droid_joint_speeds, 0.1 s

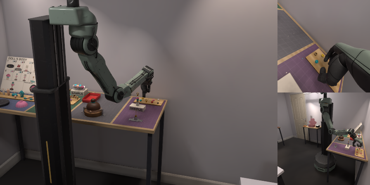R joints -59 27 81 22 -79 -37, 332 594 860, 0 -1 -100, -13 99 -1, 14, tips 22 33 129, 23 79 131, 8 53 89, -13 48 79. Torso joints 648. Base. Camera 555 -1421 1637, -12 93 -35, 99 14 2

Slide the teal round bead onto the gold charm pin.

[-0.09, 0.08, -0.31, 0.00, 0.24, -0.09, 0.88, 0.000, 0.000, 0.000, 0.000, 0.000, 0.000, 0.000, 0.000, 0.000, 0.000, 0.000, 0.000, 0.000, 0.000, 0.000, 0.00]
